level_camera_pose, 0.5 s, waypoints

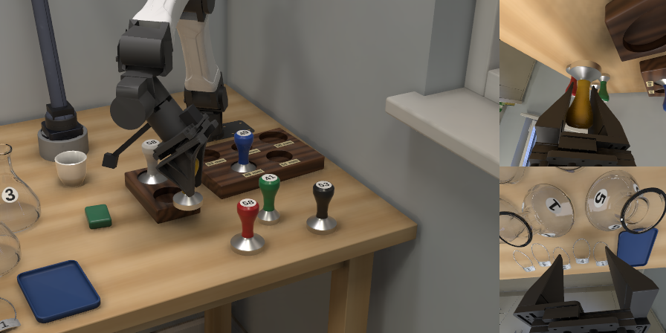R -448 648 1047, -3 100 0, 84 2 54, 75. L -90 676 1233, 60 78 -17, 28 -1 96, 32. Camera 1568, 1 46 89, 100 -1 0
R388662512497600500584502554075 L477669558560578483528499596032

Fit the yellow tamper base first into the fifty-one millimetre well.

L502648592552582475547498588022
